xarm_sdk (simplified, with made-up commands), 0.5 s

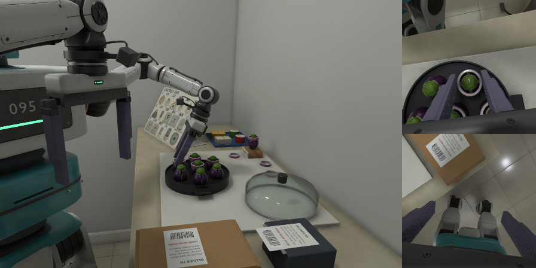R 302 41 257, 0 0 -100, 0 -100 0, 128. L 157 497 87, -33 -27 -90, -64 76 0, 47. Base. Camera 707 -259 455, -49 82 -28, 85 52 2
right.set_servo_cartesian([301.9, 40.7, 257.3, -180.0, 0.0, 0.0])
right.set_gripper_position(850)
left.set_servo_cartesian([157.2, 497.2, 87.2, 179.9, -25.2, -139.9])
left.set_gripper_position(309)
base.move(0.0, 0.0, 0.0)

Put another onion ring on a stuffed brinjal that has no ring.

right.set_servo_cartesian([301.9, 40.9, 257.2, -180.0, 0.0, 0.0])
left.set_servo_cartesian([157.0, 497.4, 85.8, 179.9, -25.2, -139.9])
left.set_gripper_position(408)
